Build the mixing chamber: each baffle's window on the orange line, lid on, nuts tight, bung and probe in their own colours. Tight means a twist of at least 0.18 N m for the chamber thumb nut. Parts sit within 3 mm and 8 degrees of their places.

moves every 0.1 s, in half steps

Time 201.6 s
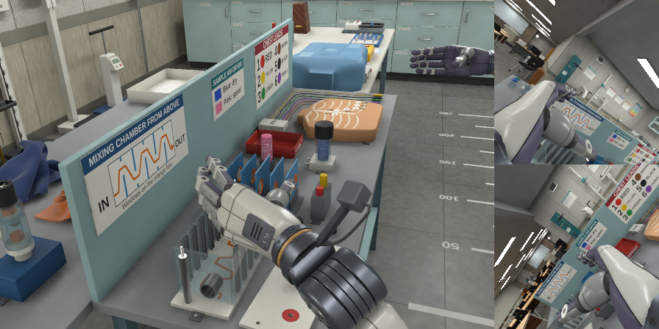C527 R609574529415497448448500585096t515488623i521606624m504606625r487607622l472604602e667652500 L496577394500503600595531499096t515512623i521394624m504394625r487393622l472396602e568650335

hold
B500505505
B500517518
B500533534
B501547547
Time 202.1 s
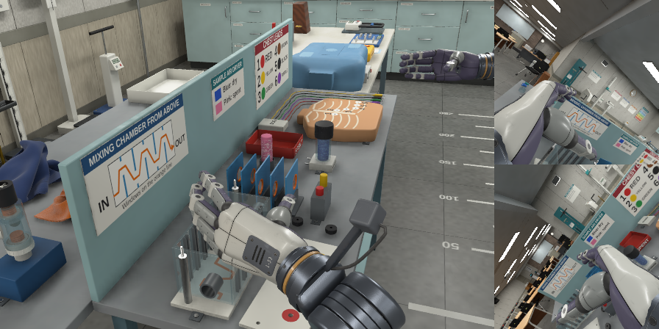C527 R598574518419497442442501581096t515488623i521606624m504606625r487607622l472604602e660652495 L494577377493504600595531505096t515512623i521394624m504394625r487393622l472396602e569650324

B503554555
B505555557
B506548550
B506536538
B505521523
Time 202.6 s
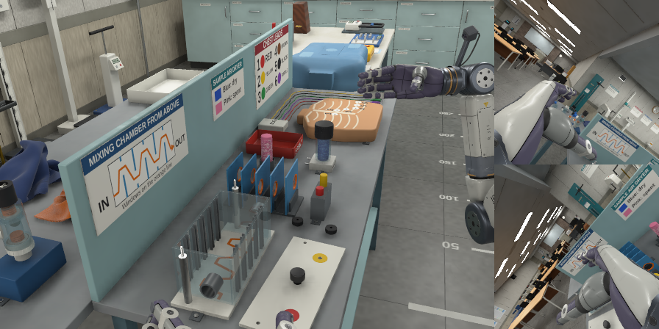C527 R567573482430497429429500570096t515488623i521606624m504606625r487607622l472604602e632652471 L490577324476503597592531522096t515512623i521394624m504394625r487393622l472396602e574650287

hold
hold
hold
hold
hold
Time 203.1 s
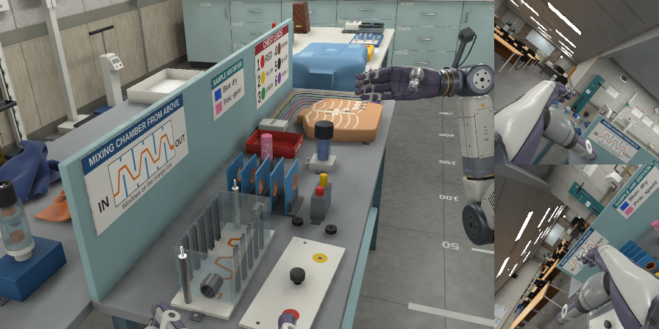C527 R567574483430497428428500570096t515488623i521606624m504606625r487607622l472604602e630652469 L490577325475504597592531523096t515512623i521394624m504394625r487393622l472396602e575650285

hold
hold
hold
hold
hold
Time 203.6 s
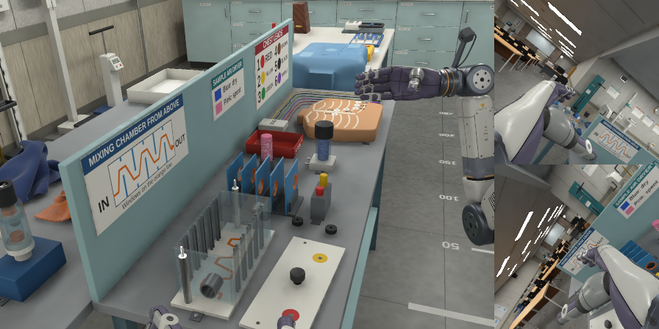C527 R566574483430497428428500570096t515488623i521606624m504606625r487607622l472604602e630652469 L490577325475503597592531523096t515512623i521394624m504394625r487393622l472396602e575650285

hold
Rr500499500
Ri501500500m501500500r500482501l500495503
Ri502500500r501452490l503467506
Ri502500500m502500500r502438461l507440489
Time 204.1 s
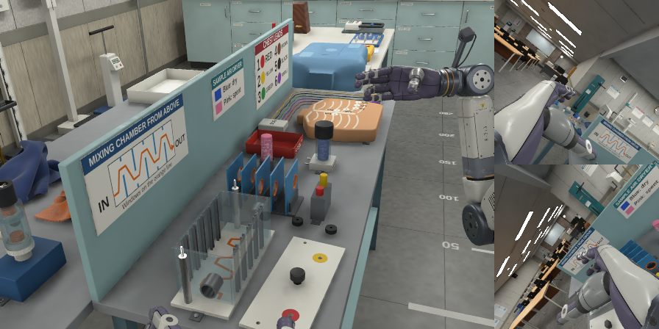C527 R566574483430497428428500570096t515488623i523605624m505606625r488569617l474581609e630652469 L490577325475503597592531523096t515512623i521394624m504394625r487393622l472396602e575650284

Rr502458450l507444459
Rr501484463l502473455
Rr501498482l501495474
hold
Rr500501496l501500498
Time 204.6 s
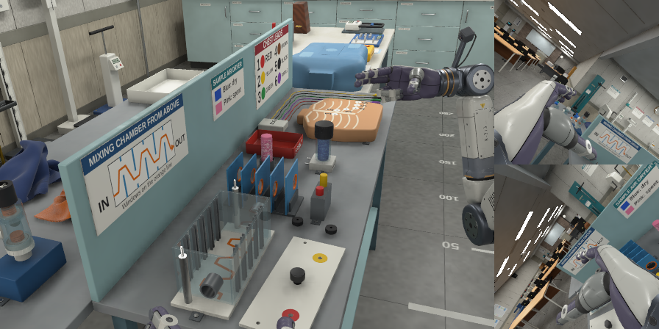C527 R566574483430497428428500570096t515488623i523606624m506606625r490540569l479538564e630652469 L490577325475503597592531523096t515512623i521394624m504394625r487393622l472396602e575650284

R499498498r500500498l501500498
R496492498498498504500r500500498
R492484496495496506500r500500499l500500498e497498502
R488476494491492512500e495498504
R484468489486490515500e494498505
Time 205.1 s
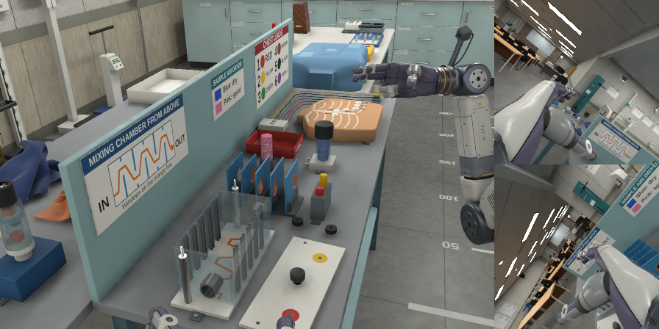C527 R565570481433490426426499567096t515488623i523606624m506606625r490540566l479538561e629652470 L490577325475503597592531523096t515512623i521394624m504394625r487393622l472396602e575650284

R482460489483488518500l500501499e488498507
R479452486478486521500e486496508
R479444486475482524500e484494509
R478438487469480526500e482494509
R479432488465476526500e480492510
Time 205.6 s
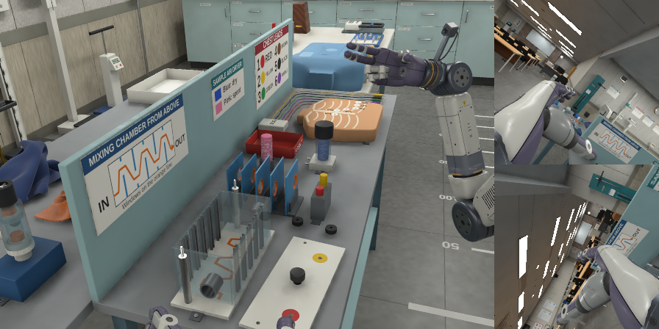C527 R560555478450462422417497555096t515488623i523606624m506606625r490540566l479539560e625650472 L490577325475504597592531523096t515512623i521394624m504394625r487393622l472396602e575650284

R478432491460474527500e480494510
R479430496454472529500e478492511
R477432502449470526500e477492512
R474434509444466525500e475490514
R472440516440464523500e475488514
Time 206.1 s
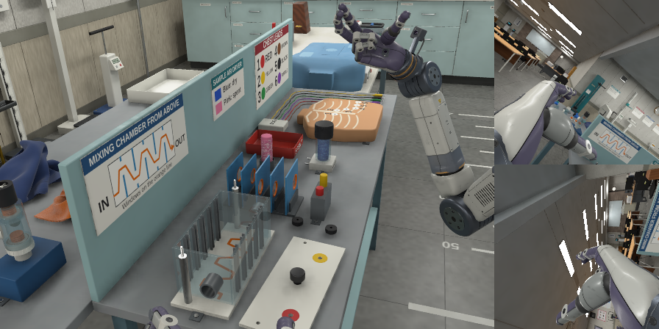C527 R555536479482423438406495533096t515488623i523606624m506606625r490540566l479539560e619648476 L490577325475503597592531523096t515512623i521394624m504394625r487393622l472396602e575650284

R466450525436462521500e475488514
R460462533434464515500e475486514
R448474541428462511500e475484514
R439488546427464510500e476482515
R430502550424464505500e476480521
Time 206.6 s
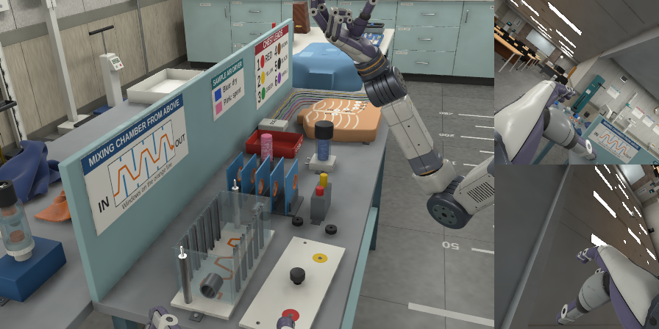C527 R544528490505400492400494504096t515488623i523606624m506606625r490540566l479539560e612644479 L490577325475503597592531523096t515512623i521394624m504394625r487393622l472396602e575649285

R420516553421462501500e473478520
R409526558416460501500
R397532562409456498500e456458531
R387538562403454497500e450446537
R383544560400454497500e447434540
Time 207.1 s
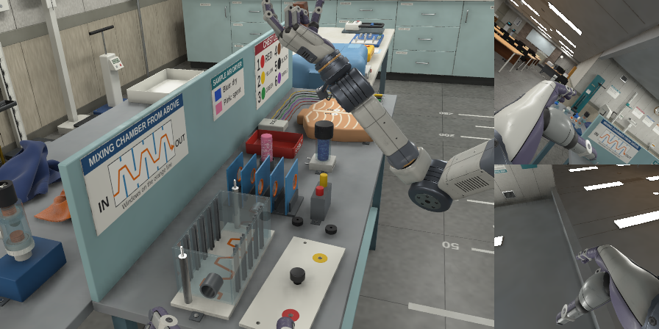C527 R518536508494424564405484473096t515488623i523606624m506606625r490540566l479539560e601636485 L490577325475503597592531523096t515512623i521394624m504394625r487393622l472396602e575650284

R384552555399460495500e446428538
R394562545403468490500e453424538
R410572537405478486500e461424534
R430578530409488485500e468424531
R452580526416500485500e473426528
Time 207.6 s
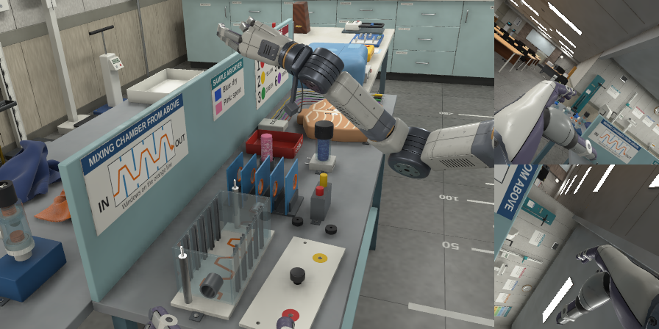C527 R494556519475495597408468475096t515488623i523606624m506606625r490540566l479539560e590618493 L490577325475503597592531523096t515512623i521394624m504394625r487393622l472396602e575650284

R472578523422508483500e482430526
R491574522428514484500e487434522
R506566518435518484500e493440520
R518560517442522483500e495448516
R526550515449526486500e498454514
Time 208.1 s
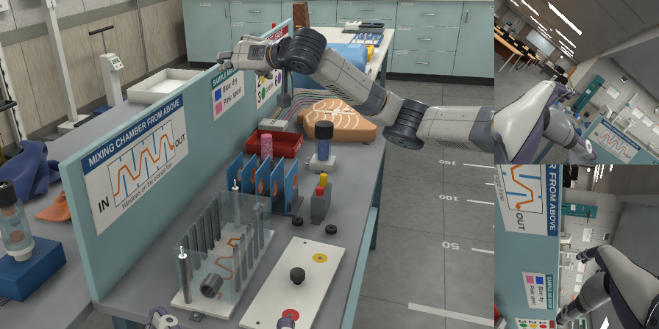C527 R495576523493551586403476506096t515488623i523606624m506606625r490540566l479539560e587603498 L490577325475503597592531523096t515512623i521394624m504394625r487393622l472396602e575650285

R531542512456526488500e502458513
R534534509463524488500e504462512
R533528508469522488500e504470509
R529520506476520491500e502476506
R522516503482516493500e500484503
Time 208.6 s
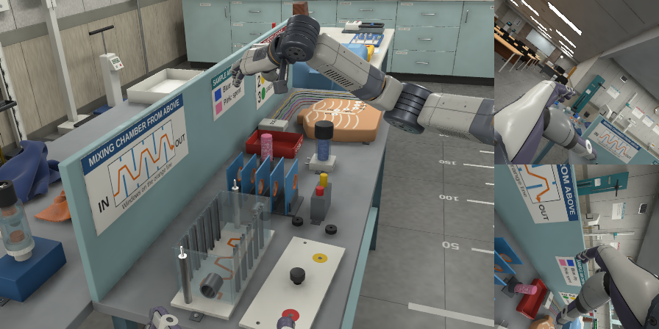C527 R504584525514573567405490531096t515488623i523606624m506606625r490540566l479539560e587594501 L490577325475503597592531523096t515512623i521394624m504394625r487393622l472396602e575650284

R516510501489512496500e502488503
R508506501493506498500
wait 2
R500500500
hold
Rt500501500i500499500m500499500
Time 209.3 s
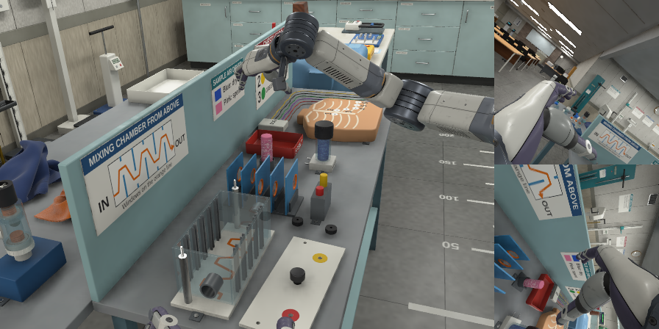C527 R505585525518575563406493535096t515488623i523606624m506606625r490540566l479539560e588592501 L490577325475503597592531523096t515512623i521394624m504394625r487393622l472396602e575650284

R490510503t500512501i500485501m500488500
R473526510
R455548516t500513501i501487500m500488500
R442568523t500511500i501489500m500488500
R438582524502500499500t500512500i500488500m500488500
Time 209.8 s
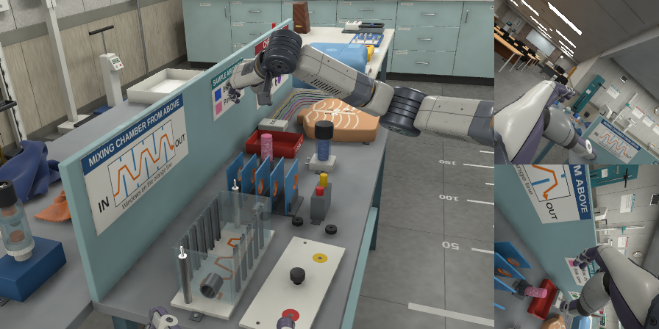C527 R496596528518575563407493535065t515506625i524584625m506588625r490540566l479539560e584595499 L490577325475503597592531523096t515512623i521394624m504394625r487393622l472396602e575650284

R442588523t500512500i500488500m500488500
R450594517t500511500i500488500m500488500
R461598514t500510500i500488500m500488500
R471602512t500509500i500490500m500488500
R482602509t500510500m500495500
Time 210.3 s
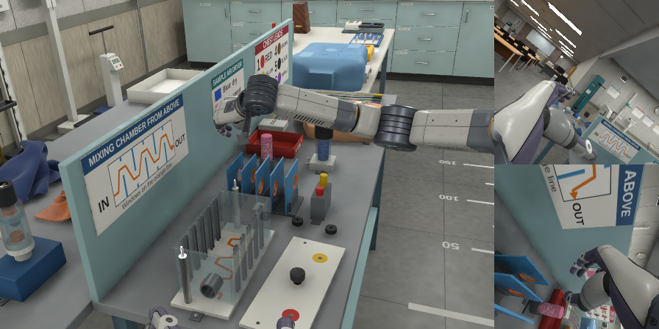C527 R486620532519575564407494535031t515522625i524566625m506569626r490540566l479539560e579603494 L490577325475504597592531523096t515512623i521394624m504394625r487393622l472396602e575650284

R488590504t500509500i500497500m500495500
R494570502t500504500m500496500
R498540501t500503499i500498499m500497499
R502518499t501511497i499494499m500494498r500501498l500500498
Rt500501500i500501500m500499500r500501500l501500500
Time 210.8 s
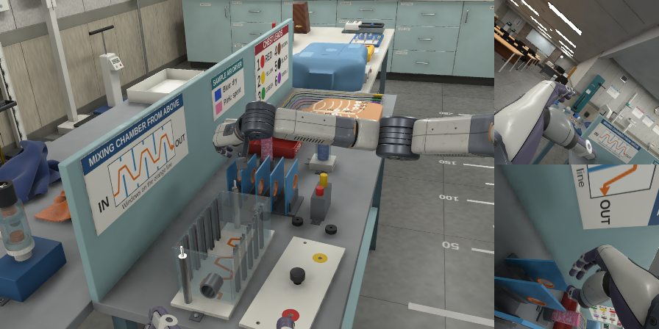C527 R485633533518575564406493535013t516534623i523561625m506562624r490541565l478539559e580609492 L490577325475504597592531523096t515512623i521394624m504394625r487393622l472396602e575650284

Ri500502501r500500501
Rl500500501
hold
Re496508495
Re495522486
Re493530480
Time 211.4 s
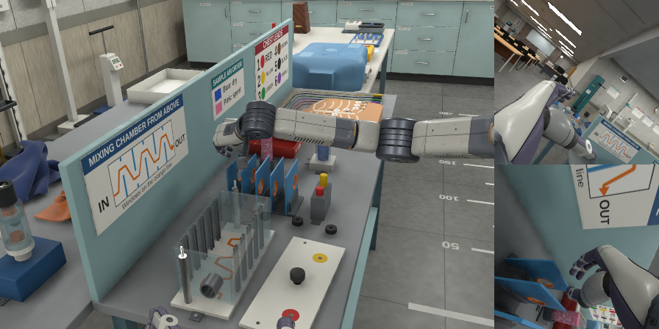C527 R485633533518575564406493535020t515530624i524564626m506564625r490540566l478539560e580611491 L490577325475503597592531523096t515512623i521394624m504394625r487393622l472396602e575650284

Re492530479
Re493526480
hold
hold
hold
R498504501t500502500i500498500m500499500
